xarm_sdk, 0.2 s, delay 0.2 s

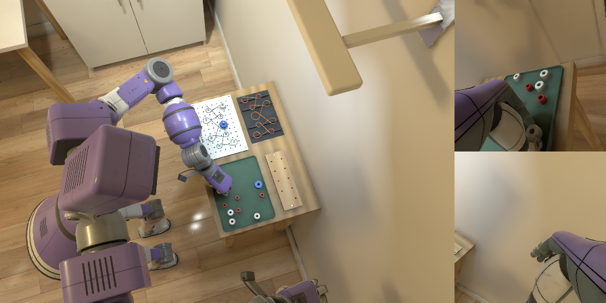R 473 -339 402, 0 0 -100, 100 0 0, 96, tips 15 -12 123, 21 106 124, 4 106 125, -13 107 122. L 388 31 21, 0 0 -100, -65 76 0, 10, tips 15 -28 125, 15 -62 126, 7 -43 74, -10 -40 66. Base. Camera 333 -258 1298, 9 32 -94, 96 -27 0
right.set_servo_cartesian([473.1, -339.0, 402.0, 180.0, 0.0, 90.1])
right.set_gripper_position(850)
right.move_thumb(14.9, -12.0, 123.1)
right.move_index(21.1, 105.6, 124.2)
right.move_middle(3.9, 106.3, 125.3)
right.move_ring(-12.5, 106.7, 121.6)
left.set_servo_cartesian([388.4, 31.1, 21.2, -179.9, 0.1, -139.7])
left.set_gripper_position(85)
left.move_thumb(14.8, -28.1, 124.8)
left.move_index(15.3, -62.3, 126.0)
left.move_middle(6.5, -43.2, 74.1)
left.move_ring(-9.9, -40.3, 65.7)
base.move(0.0, 0.0, 0.0)

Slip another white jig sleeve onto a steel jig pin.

right.set_servo_cartesian([473.2, -339.0, 401.9, 180.0, 0.0, 90.1])
left.set_servo_cartesian([388.4, 31.3, 22.0, -180.0, 0.2, -139.6])
left.set_gripper_position(0)
left.move_thumb(16.6, -39.5, 121.9)
left.move_index(17.3, -51.6, 122.2)
left.move_middle(6.5, -43.2, 71.6)
left.move_ring(-9.9, -40.2, 63.2)
